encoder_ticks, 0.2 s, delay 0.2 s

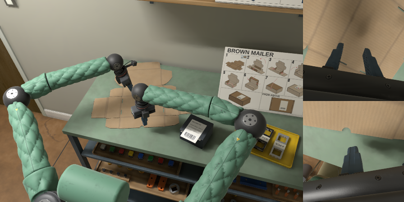R joints 116 26 -99 112 116 -86 42, 619 41 993, -6 -2 -100, 65 -76 -2, 0. L joints 118 46 -107 99 113 -74 -5, 812 185 1025, 13 -27 -95, -82 -57 4, 43. Torso joints 477. Base. Camera -196 -347 2100, 64 26 -73, 31 -95 -7
3372,2342,918,3320,3365,1074,2523,0,3395,2567,835,3176,3338,1207,1996,43,477,0,0,2048

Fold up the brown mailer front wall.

3373,2342,919,3320,3366,1074,2523,0,3341,2544,860,3175,3336,1270,1847,35,477,0,0,2048
